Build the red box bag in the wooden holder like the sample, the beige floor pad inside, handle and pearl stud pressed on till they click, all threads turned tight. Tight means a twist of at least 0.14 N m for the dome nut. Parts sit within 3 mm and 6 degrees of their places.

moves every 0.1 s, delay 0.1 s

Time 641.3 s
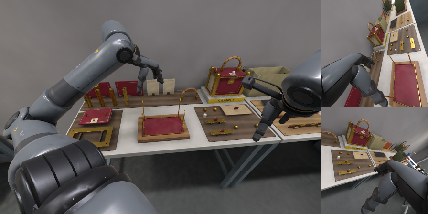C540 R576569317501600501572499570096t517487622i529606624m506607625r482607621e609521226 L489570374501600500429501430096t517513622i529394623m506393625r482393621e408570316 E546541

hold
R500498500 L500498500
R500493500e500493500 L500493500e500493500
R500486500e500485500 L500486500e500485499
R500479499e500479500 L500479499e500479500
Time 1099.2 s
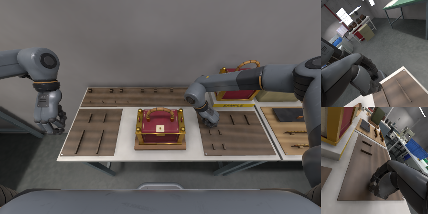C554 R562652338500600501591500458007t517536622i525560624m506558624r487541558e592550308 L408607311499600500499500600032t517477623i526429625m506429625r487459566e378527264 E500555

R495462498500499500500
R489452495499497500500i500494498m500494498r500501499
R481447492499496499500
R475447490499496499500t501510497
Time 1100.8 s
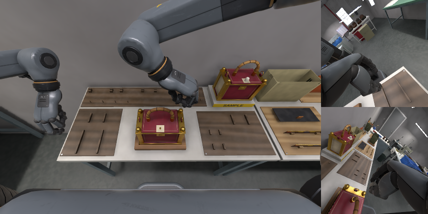C554 R515584318506600499598494484009t517534623i525561624m506558624r487542559e562502306 L408607311499600500499500600032t517477623i526429625m506429625r487459566e378527264 E500555

R471540488500495500500
R482539493500496500500t500507498i500496499
R491534496t500506499m500496499r500500499
R496529498500499501500t500505499i500497499
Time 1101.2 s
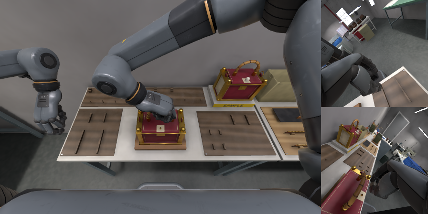C554 R501599313508600500599492491008t517535623i525561624m506558624r486543557e546511310 L408607311499600500499500600032t517477623i526429625m506429625r487459566e378527264 E500555

R498525500m500497499
R499521500t500504499i500498500r500500501
R500512499t500502499i500499500m500498499r500499502
Rr500499503
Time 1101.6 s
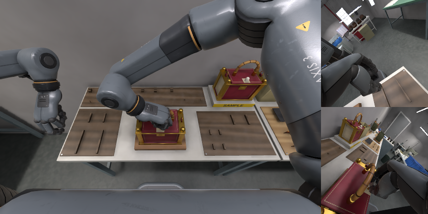C554 R500610313507600500599493492009t517534623i525560625m506558625r486543557e541518313 L408607311499600500499500600032t517477623i526429625m506429625r487459566e378527264 E500555

R501500500t500501499i500499499m500499499r500499504
Rt500501500
Rt500503500r500499503
Rt500506499i500499500m500498499r500500501
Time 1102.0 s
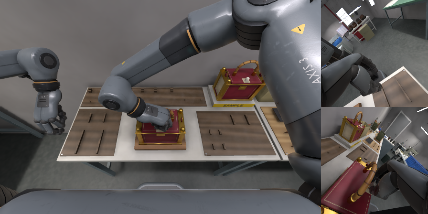C554 R500611313507600500599493492010t517533623i525560624m506558624r487541561e541518313 L408607311499600500499500600032t517477623i526429625m506429625r487459566e378527264 E500555

R500501500t501508498i500498500m500497499r500500498
R500503499t501506498
R501504499t500504499r500501498
R501504499t500502499i500498499m500497499
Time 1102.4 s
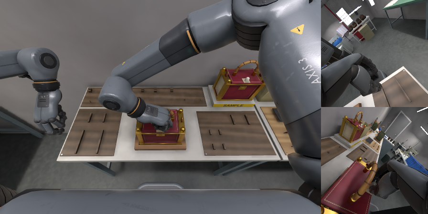C554 R500612312507600500599493492009t517535623i525561625m506559624r487541560e541519313 L408607311499600500499500600032t517477623i526429625m506429625r487459566e378527264 E500555

R500505499
R500505500m500498499r500499501
R500504500i500499500
Rt500506499i500498500m500498499
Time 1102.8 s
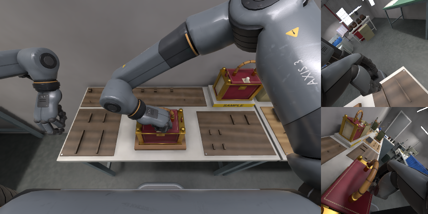C554 R500614312507600500599493492009t517534623i525560624m506558624r487542560e541520313 L408607311499600500499500600032t517477623i526429625m506429625r487459566e378527264 E500555

Rt501507499m500497499r500501499
Ri500497499r500501498
Rt500504499i500498499
Rt500502499i500499499m500498499r500499500
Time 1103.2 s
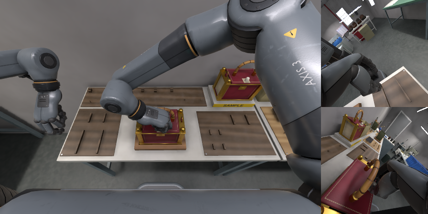C554 R500614312507600500599493492009t517535624i525561625m506559624r487542559e541520313 L408607311499600500499500600032t517477623i526429625m506429625r487459566e378527264 E500555

R500500500500499501500t500500499i500500501m500500499r500499501
Rt500499500i500501501m500501500
R500500500500500500500t500499500i500502500m500502500r500500501
Rt500498500i500502499m500502500
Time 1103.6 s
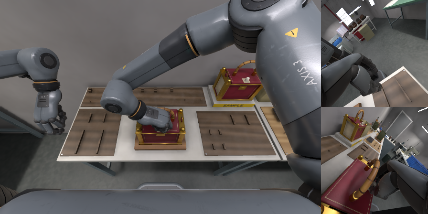C554 R500614312506600500600494493011t517533623i525562625m506559624r487541560e541520313 L408607311499600500499500600032t517477623i526429625m506429625r487459566e378527264 E500555

Rt500497500i500503500m500503500
R501498500500500501500t500495500i500505500m500506500r500500503
R502494500500500503500i500503500r500499504
R502491499501501505500r500499505
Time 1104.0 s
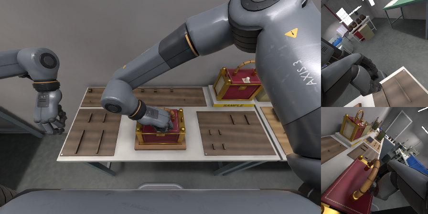C554 R500614312506600500600494493018t517530623i525565625m506563624r487541561e541520313 L408607311499600500499500600032t517477623i526429625m506429625r487459566e378527264 E500555

R502490499501501505500
R501492500500500504500r500500502
Rr500500501e503494498
Rr500500501
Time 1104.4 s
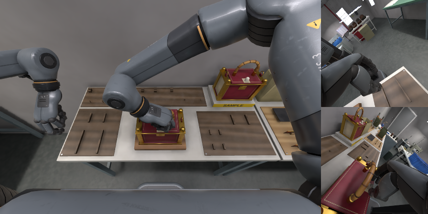C554 R500611312499600501600501492022t517528623i525566625m506566624r487540566e546517313 L408606311499600500499500600032t517477623i526429625m506429625r487459566e378527264 E500555

hold
hold
Rt500504500i500495500m500496500
R501500500500499500500
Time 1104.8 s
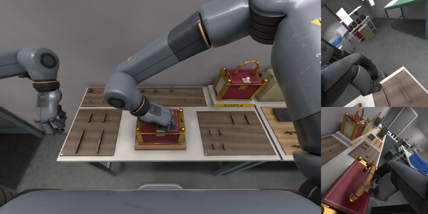C554 R500610312499600500600501492022t517528623i525566625m506566624r487540567e546516313 L408606311499600500499500600032t517477623i526429625m506429625r487459566e378527264 E500555

Rt500504500i500495500m500496500
R500500500500500500500t500504500i499495500m500496500
Ri500495500m500496500
Rt500504500i499494500m500496500
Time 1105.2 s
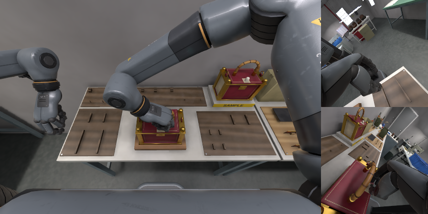C554 R500610312499600500600501493011t517533623i525559625m506561624r487540567e546516313 L408606311499600500499500600032t517477623i526429625m506429625r487459566e378527264 E500555

R500502500t500504500i499494500m500496500
R500504500501501499500t500504500i499494499m500496500
R500505500t500504500m500495500
R500505500t500504500i500498500m500495500
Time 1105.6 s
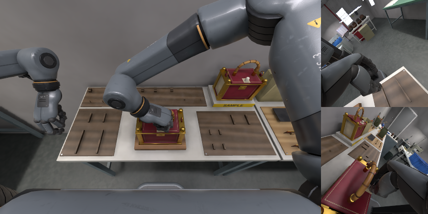C554 R500611312500600501600500492001t517537623i524553625m506556624r487540567e545516313 L408606311499600500499500600032t517477623i526429625m506429625r487459566e378527264 E500555

R499506500t501506498i500497499m500497499
R499509501r500500499
R499511501r500500498
R499512500m500497498
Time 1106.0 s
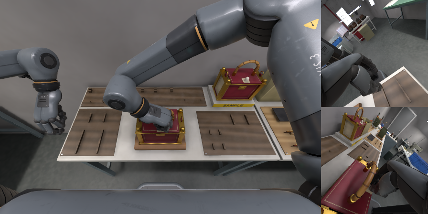C554 R500612313500600502600500492000t517538623i524553625m506556625r487540566e545517313 L408606311499600500499500600032t517477623i526429625m506429625r487459566e378527264 E500555

R499513500
R500515500
R500515500
R500514500
R500510500
R500505500
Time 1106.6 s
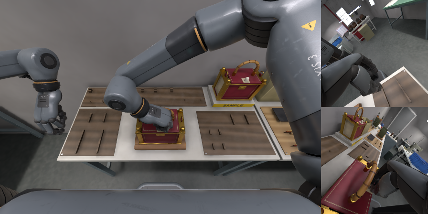C554 R500613313500600502600500491001t516537623i524553625m506556625r487540565e545517314 L408607311499600500499500600032t517477623i526429625m506429625r487459566e378527265 E500555

R500501500
R499497500
hold
Rr500501499
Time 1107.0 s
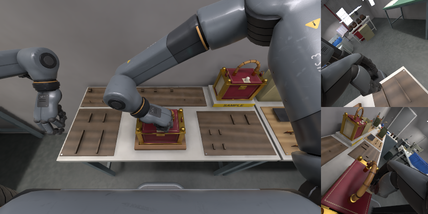C554 R500611312500600501600500492000t516538623i524553625m506556625r487540565e545516313 L408606311499600500499500600032t517477623i526429625m506429625r487459566e378527264 E500555

hold
R500500500
hold
R500500500500499500500t500499500i500502500m500502500
Rt500492501i501509501m500508501r500499502
Rt500488501i501512500m500512501r500499503
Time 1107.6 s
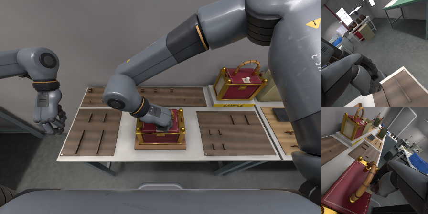C554 R500611312500600501600500492000t517540623i524552624m506554624r487541564e545516313 L408606311499600500499500600032t517477623i526429625m506429625r487459566e378527264 E500555

Rt500489501i501512500
hold
Rm500502500
R500503500
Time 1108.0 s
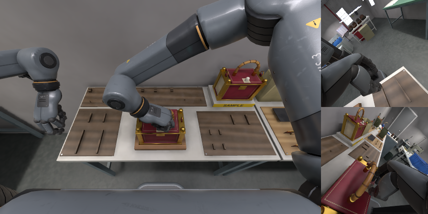C554 R500611312500600501600500493021t517528624i525565625m506566625r487540567e545516313 L408606311499600500499500600032t517477623i526429625m506429625r487459566e378527264 E500555

R499507500499501500500
R499509500
R499508500
R499505500
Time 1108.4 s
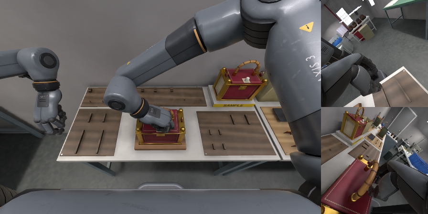C554 R500614312500600500600500492023t517527624i525567625m506566625r487540567e544518313 L408606311499600500499500600032t517477623i526429625m506429625r487459566e378527264 E500555

hold
hold
hold
R500500500500499501500t500506500i500495500m500495500
